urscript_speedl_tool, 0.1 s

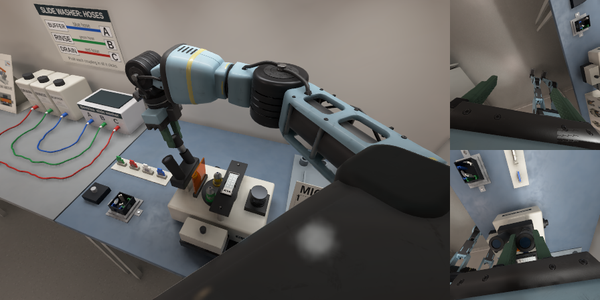R -150 407 467, 16 99 -5, 33 0 94, 32. L -444 247 13, 0 100 0, 85 -1 53, 110. Base. Head -32 44. Camera 652, 0 69 72, 100 0 0

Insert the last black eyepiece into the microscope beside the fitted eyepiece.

speedl(in_tool([-0.007, -0.002, 0.025, 0.00, 0.00, 0.00]), a=5) # right
rq_move(255) # right
speedl(in_tool([0.000, 0.000, 0.000, 0.00, 0.00, 0.00]), a=5) # left
rq_move(0) # left
set_base([0.000, 0.000, 0.00])
set_head([0.00, 0.00])
